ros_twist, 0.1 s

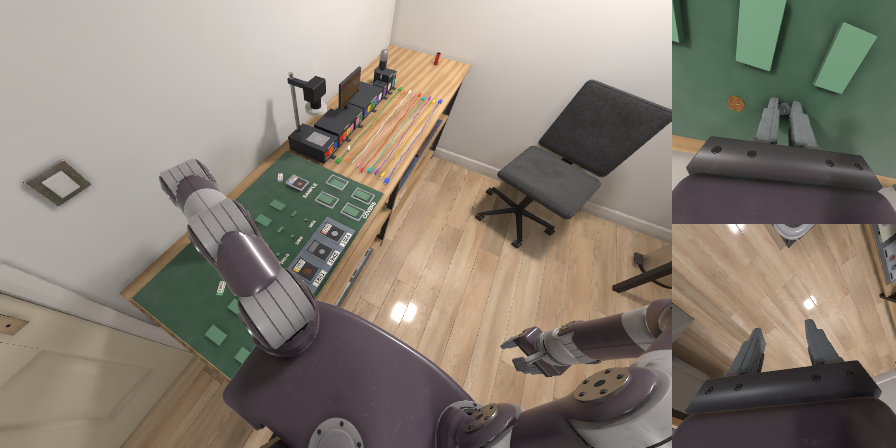R 335 -326 881, 1 0 -100, 46 89 1, 57. L 211 654 824, 0 0 -100, -99 -12 0, 18. Base. Head 31 56. Camera 2 38 1656, 47 29 -83, 52 -85 0

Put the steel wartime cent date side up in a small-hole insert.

right_twist: {linear: {x: 0.000, y: 0.000, z: 0.000}, angular: {x: 0.00, y: 0.00, z: 0.00}}
right_gripper: {position: 0.057}
left_twist: {linear: {x: 0.004, y: 0.007, z: 0.049}, angular: {x: 0.00, y: 0.00, z: 0.00}}
left_gripper: {position: 0.016}
cmd_vel: {linear: {x: 0.000, y: 0.000}, angular: {z: 0.00}}
head: {pan: 0.00, tilt: 0.00}
